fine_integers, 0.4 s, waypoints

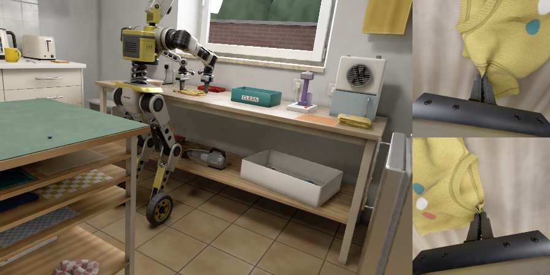R 563 -59 804, 0 0 -100, 100 6 0, 4. L 508 133 794, 0 0 -100, -100 -5 0, 3. Base. Camera -1353 -1382 1121, 80 54 -28, 58 -81 8
56312,-5940,80375,21584,22815,25,384,50800,13341,79443,22780,-21615,0,275,0,0,0

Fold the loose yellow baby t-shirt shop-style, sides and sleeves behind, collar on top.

56206,-5946,81763,21605,22806,69,607,50601,13359,80444,22834,-21619,75,0,12,-1,0
